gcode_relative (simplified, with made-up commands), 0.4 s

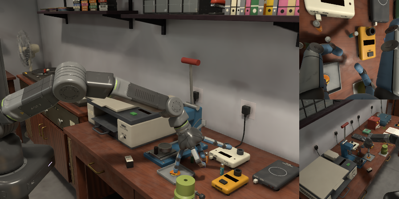R 744 161 64, 52 0 -85, 1 -100 0, 46, tips 0 -31 133, 111 0 132, 0 31 133, -116 0 127. Camera 685 -825 617, -14 94 -30, 99 15 -1

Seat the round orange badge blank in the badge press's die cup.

G91 G1 X-20.3 Y0.0 Z-0.2 A0.1 B6.8 C0.0 S46.3
M100 (ring) 3.8 0.0 4.1
